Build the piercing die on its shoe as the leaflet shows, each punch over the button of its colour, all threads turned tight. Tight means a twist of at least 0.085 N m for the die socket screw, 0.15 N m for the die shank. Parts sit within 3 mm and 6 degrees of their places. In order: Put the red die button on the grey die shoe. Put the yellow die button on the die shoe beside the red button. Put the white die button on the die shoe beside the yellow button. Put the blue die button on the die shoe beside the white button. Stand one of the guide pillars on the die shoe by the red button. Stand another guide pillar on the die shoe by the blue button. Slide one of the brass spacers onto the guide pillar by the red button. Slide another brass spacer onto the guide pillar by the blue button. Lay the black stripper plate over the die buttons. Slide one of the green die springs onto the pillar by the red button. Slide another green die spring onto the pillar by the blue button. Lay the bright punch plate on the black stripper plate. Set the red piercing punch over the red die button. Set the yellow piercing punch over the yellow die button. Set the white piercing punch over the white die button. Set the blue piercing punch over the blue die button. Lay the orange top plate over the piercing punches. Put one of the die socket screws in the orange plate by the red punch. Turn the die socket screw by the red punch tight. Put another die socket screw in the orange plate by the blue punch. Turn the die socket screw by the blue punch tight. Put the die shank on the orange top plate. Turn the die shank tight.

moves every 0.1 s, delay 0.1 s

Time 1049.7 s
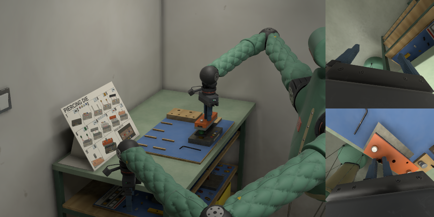C521 R548712761500600500446500584016e636635848 L462746635500600500501500600110e533700532

R501498499500492500500
hold
hold
R502498500500523500484
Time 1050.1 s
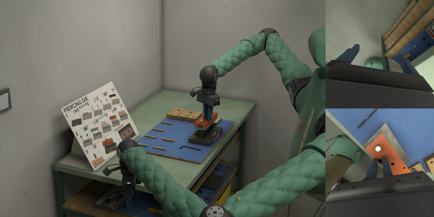C521 R547712760500600500440500580016e636635848 L462746635500600500501500600110e533700531

R502499500500545500500
R502498500500554500500
R502498500500554500500e494488496
R502498500500555500500
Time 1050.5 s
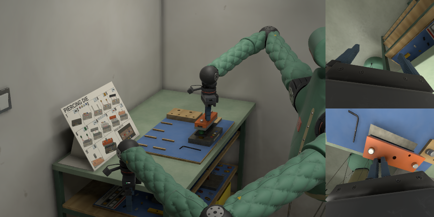C521 R548712761500600500508500600009e636632847 L462746635500600500501500600110e533700532

R502499500500554500500
R502499500500556500500
R502499500500555500500
R501498500500554500500
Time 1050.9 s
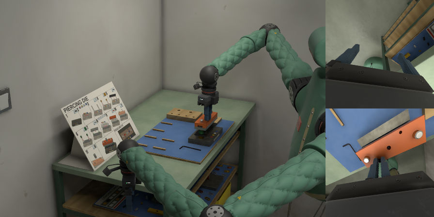C521 R548712761500600500571500570009e636629847 L462746635500600500501500600110e533700532

R501499499500554500500
R502499499501554500500
R501499499500554500500
R501498499500556500500
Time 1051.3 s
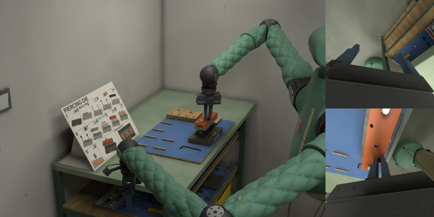C521 R548712761500600500599500488009e635621844 L462746636500600500501500600110e533700532

R501498500500557500500
R501499499500556500500
R501499499500557500500
R501499499500558501500
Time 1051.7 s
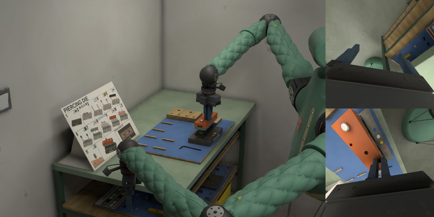C521 R548712761500600500558500419009e634613841 L462746635500600500501500600110e533700532

R501499500500559501500
R501499500500558500500
R501498500500558500500
R501499500500557500500
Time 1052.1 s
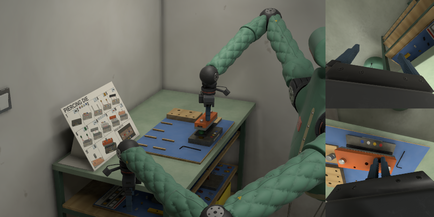C521 R548712761500600500475500403009e634605838 L462746635500600500501500600110e533700532

R501499500500556500500
R501499500500558500500e489475484
R501499500501557500500
R501499500501558500500
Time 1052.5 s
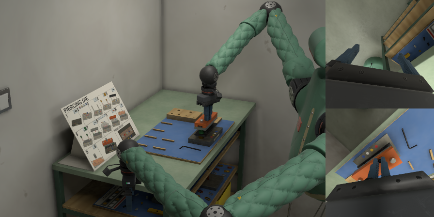C521 R548712761500600500411500454009e632595832 L462746635500600500501500600110e533700532

R501499500501557500500
R501499500500557501500
R501499500501547501510
R502498500501506500507
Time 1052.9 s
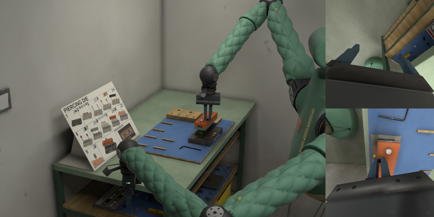C521 R548712761500600500405500530009e630585825 L462746635500600500501500600110e533700532

R501498500501466500500
R501499500500445500500e498527519
R502499500500442500500
R502498499500443500500
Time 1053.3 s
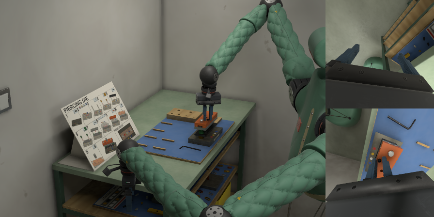C521 R548713761500600500406500466016e632594831 L462746636500600500501500600110e533700532

R501498498500444500500
R501498499501443500500
R501499500501443500500e495520510
R501499499500443500500
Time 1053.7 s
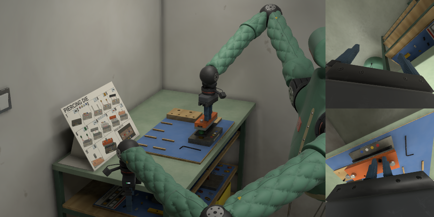C521 R548712761500600500463500407016e634604837 L462746635500600500501500600110e533700531

R501498499500444500500
R502498500500443500500
R502498500500443500500
R501499499501443500500
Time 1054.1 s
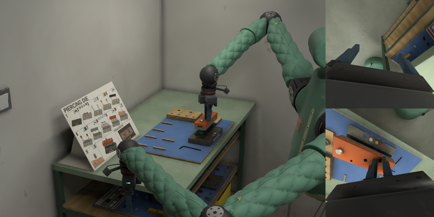C521 R548712761500600499544500410016e635614842 L462746636500600500501500600110e533700532

R501499499501443500500
R502499499500443500500
R502498500500442500500
R502498500500443500500
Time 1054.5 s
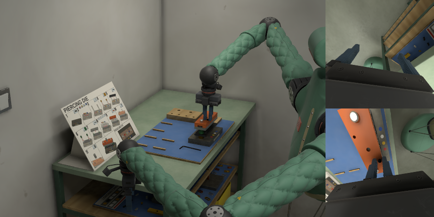C521 R548713761500600500596500473016e636622845 L462746635500600500501500600110e533700532

R501498500500442500500
R501498499500442500500
R501498499501443501500
R502499499500444501500
